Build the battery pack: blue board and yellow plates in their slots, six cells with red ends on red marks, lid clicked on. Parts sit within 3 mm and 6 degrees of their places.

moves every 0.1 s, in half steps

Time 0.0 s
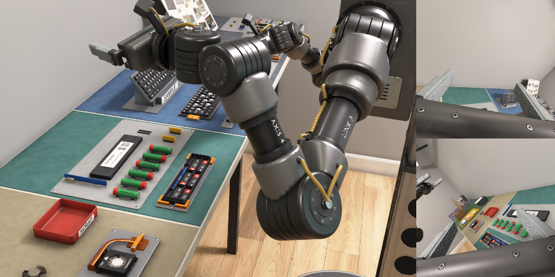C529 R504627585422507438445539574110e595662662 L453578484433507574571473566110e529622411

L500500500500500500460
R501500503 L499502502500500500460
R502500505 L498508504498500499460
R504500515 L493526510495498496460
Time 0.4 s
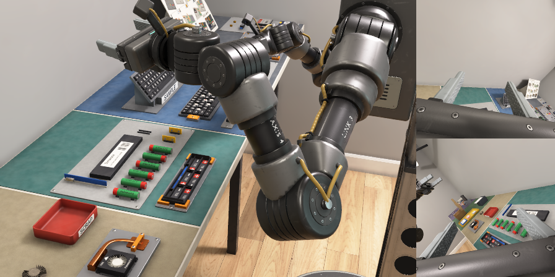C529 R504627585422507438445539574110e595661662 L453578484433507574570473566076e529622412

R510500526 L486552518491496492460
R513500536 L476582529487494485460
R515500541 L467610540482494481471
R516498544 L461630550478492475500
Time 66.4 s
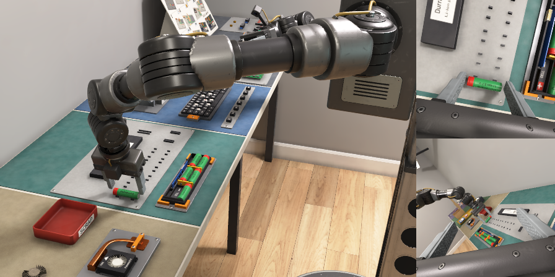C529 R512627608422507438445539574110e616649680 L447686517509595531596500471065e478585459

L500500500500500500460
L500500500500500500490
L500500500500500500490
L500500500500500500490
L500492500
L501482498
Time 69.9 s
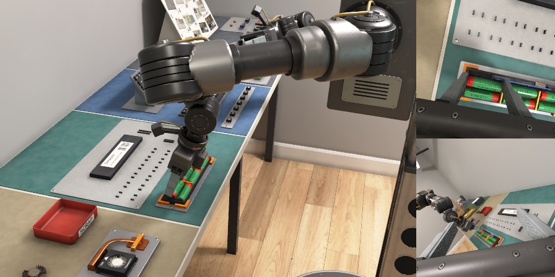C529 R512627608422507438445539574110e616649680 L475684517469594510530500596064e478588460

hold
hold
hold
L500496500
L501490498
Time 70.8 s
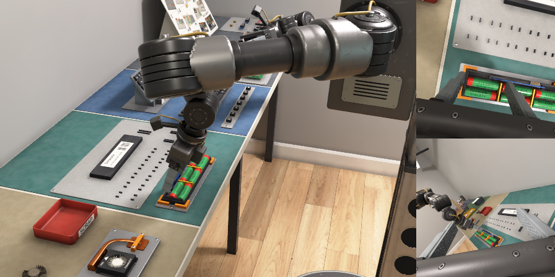C529 R512627609422507438445539574110e616649680 L474680519469594511534500594074e478585459

L453492554500550500500e498494499
L437498569500566500500e496496509
L428498580501576503500e494498519
L426498584502582501500e491502531
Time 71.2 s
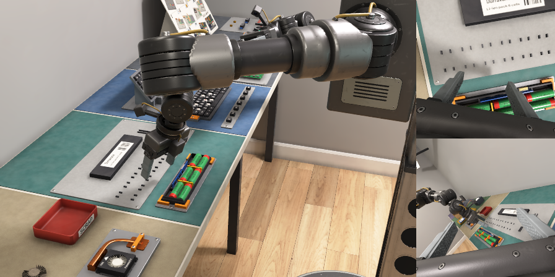C529 R512627608422507438445539574110e615649680 L463679531476594522569500572078e478584461

Re503498499 L426498585502582501500e486500553
L424500585504582502500e484500572
L425500583504582502500
L426500584502580501500
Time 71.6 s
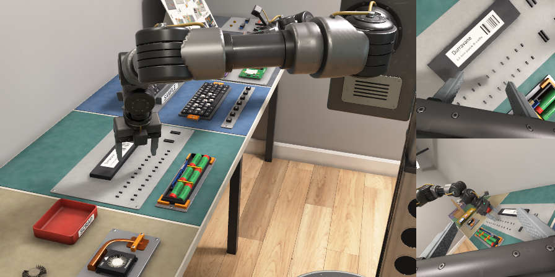C529 R512627608422507438445539574110e616649680 L448679548492594533597500524078e475584475

L435504574502572501500
L446512564502560501500
L458518545502546501500
L472520529501530503500
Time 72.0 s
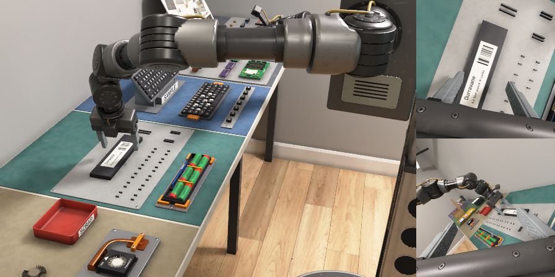C529 R512627609422507438445539574110e616649680 L437681561507594534598499481078e474587498

L485520515501516503500
L493514506
L497508501
hold
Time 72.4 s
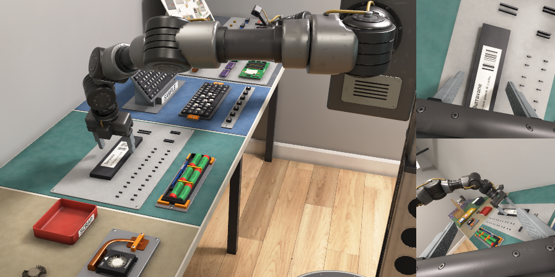C529 R512627608422507438445539574110e616649680 L434684563509594534597500474078e475590504

hold
hold
hold
L501506498
L501512498
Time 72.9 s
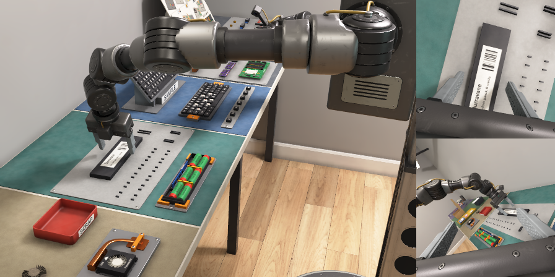C529 R512627609422507438445539574110e616649680 L435685563509594534597500474078e475590504

L501518498
L500518500
L500512500500502500500
L500506500500502500460
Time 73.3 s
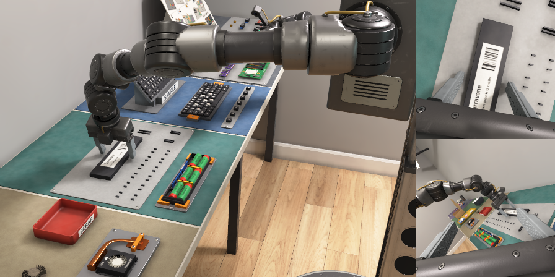C529 R512627609422507438445539574110e616649680 L435688563509594534597500474078e476593505

L500502500500500500460
L500502500500500500460
L500500500500500500460
L500500500500500500460
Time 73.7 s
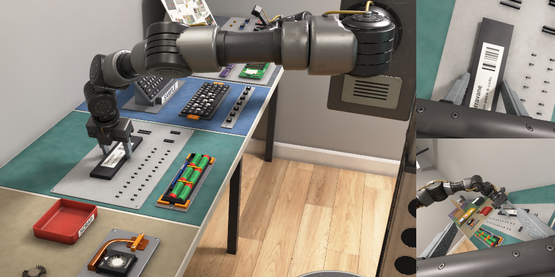C529 R512627609422507438445539574110e616649680 L435689563509594534596500473057e476593506

L500500500500500500490
L500498500500500500490
L500490500500500500490
L500480500
L501466498
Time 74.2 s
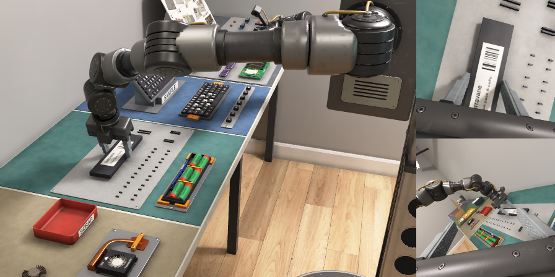C529 R512627609422507438445539574110e616649680 L435687563509594534596500473057e475592505

L506454496
L523456486
L544468474
L572482460
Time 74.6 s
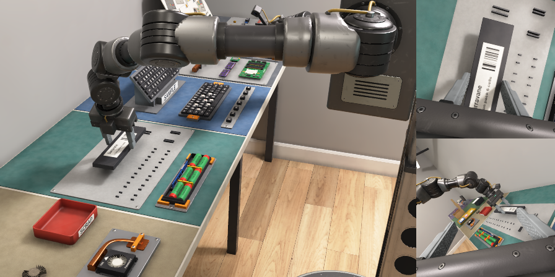C529 R512627609422507438445539574110e616649680 L439679561509594534596501474057e474585497

L594490445501502498500
L610496439
L613498436
L615502437498504499500e513486416
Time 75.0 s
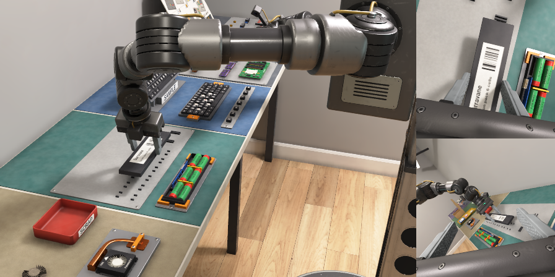C529 R512627608422507438445539574110e616649680 L459678549509594534596501473057e475581476

L610502439
L601506444
L587512451501502498500
L561516465
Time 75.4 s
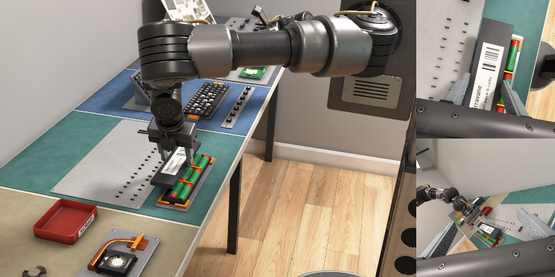C529 R512627609422507438445539574110e616649680 L479679538509594534596501471057e478581462

L538518477
L517512490
L508508497
L502504501
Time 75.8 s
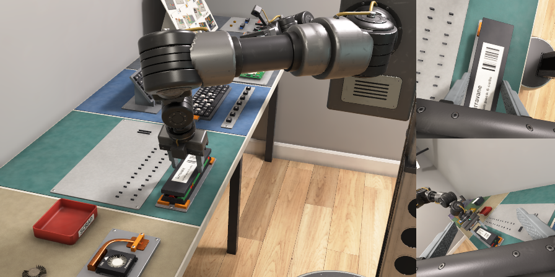C529 R512627609422507438445539574110e616649680 L484682535510594534596500471057e478583459

hold
hold
hold
L500502500
L498506499
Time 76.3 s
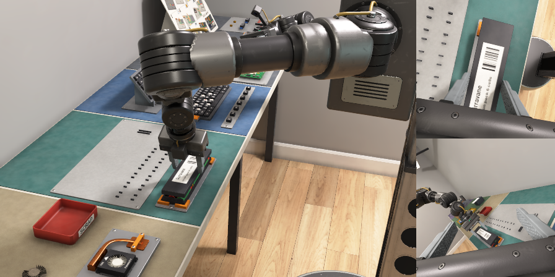C529 R512627609422507438445539574110e616649680 L484682535510594534596500471057e478583459

L498508499
L500510500
L500508500
L500508500
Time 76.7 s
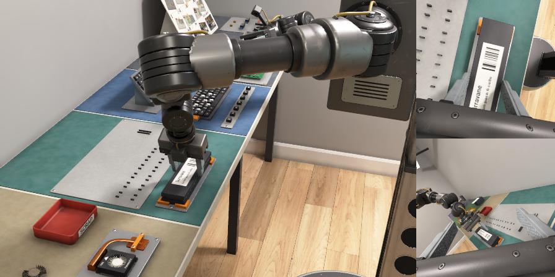C529 R512627608422507438445539574110e616649680 L484684535510594534596500471057e478584460

L500508500
L500512500
L500512500
L500514500
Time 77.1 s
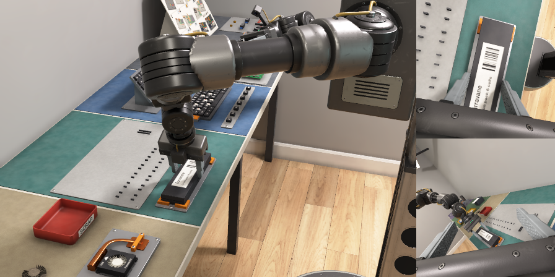C529 R513627608422507438445539574110e616648680 L484685535510594534596500471057e478585460

L500518500
L498520499
L498522499
L498522499
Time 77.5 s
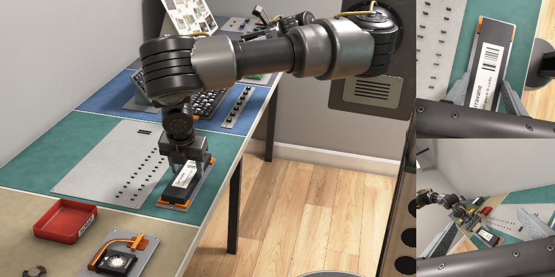C529 R513627608422507438445539574110e616649680 L484685535510593534596500471057e478586460

hold
hold
L498516499
L498510499
L498504499
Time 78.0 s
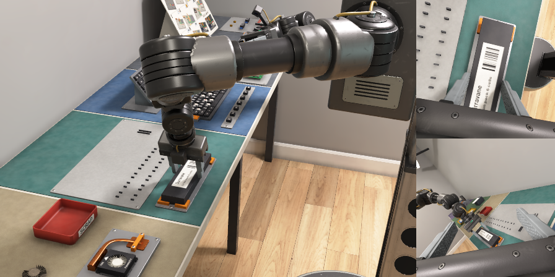C529 R513627608422507438445539574110e616649680 L484685535510593534596500471057e478586460

L498498499
L498496499
L498492499
hold
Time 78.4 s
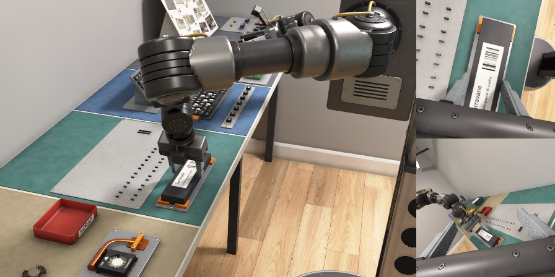C529 R512627609422507438445539574110e616649680 L484685535511594534596500471057e478585460

L499494502
hold
hold
L499500502
L499502502
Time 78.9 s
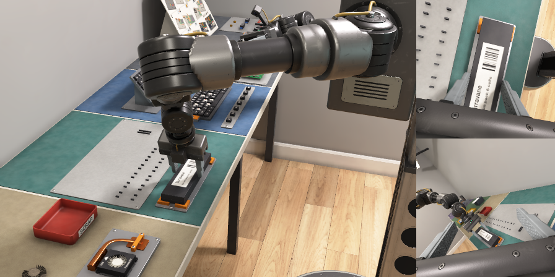C529 R512627608422507438445539574110e616649680 L484685535510594534596500471057e478585460

hold
L500502500500500500523
L498500499
hold
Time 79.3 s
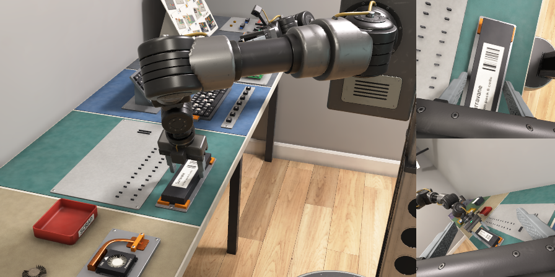C529 R512627608422507438445539574110e616649680 L483685535510594534596500471067e478585460

hold
hold
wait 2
L502490501e499486502
L502476501500500500530
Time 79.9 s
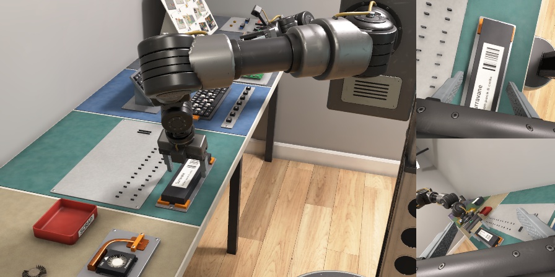C529 R512627608422507438445539574110e616649680 L483684535510594534596500471080e478585460

L503450499
L506426496
L511412494
L517412490
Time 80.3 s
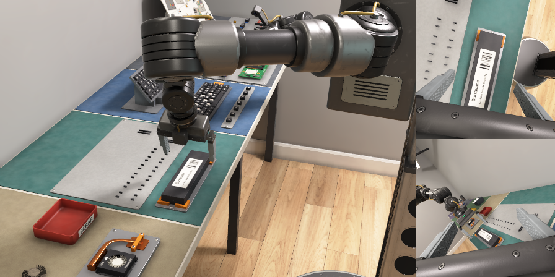C529 R512627608422507438445539574110e616649680 L485669534510594534596500471110e480576457

L523422488
L523436488e515452480
L517460492
L509478495
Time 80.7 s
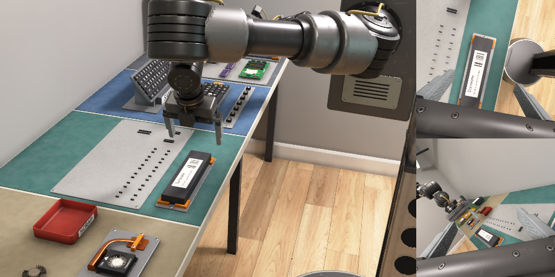C529 R512627608422507438445539574110e616649680 L489658532510594534596500471110e482567453

hold
hold
L500500500
hold
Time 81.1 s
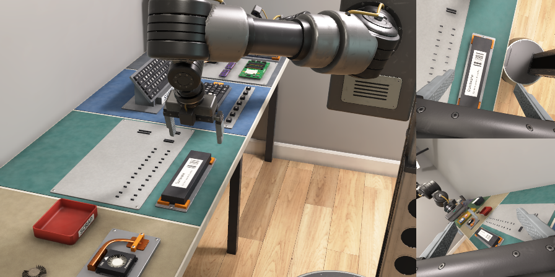C529 R512627608422507438445539574110e616649680 L489658532510594534596500471110e483566452

hold
hold
hold
hold
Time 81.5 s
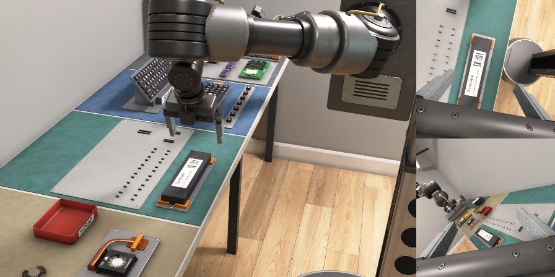C529 R512627609422507438445539574110e616649680 L489658532510594534596500471110e483566452

done
